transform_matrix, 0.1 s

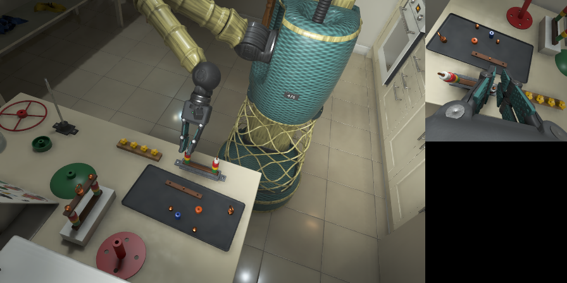R 633 -296 116, 57 -1 -82, -2 -100 0, 14. Base. Camera 1188 -121 818, -65 -11 -75, -29 95 11
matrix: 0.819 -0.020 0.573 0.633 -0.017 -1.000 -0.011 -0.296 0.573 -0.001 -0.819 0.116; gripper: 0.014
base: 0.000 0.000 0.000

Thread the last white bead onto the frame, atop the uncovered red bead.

matrix: 0.820 -0.020 0.572 0.632 -0.016 -1.000 -0.012 -0.295 0.572 0.000 -0.820 0.111; gripper: 0.031
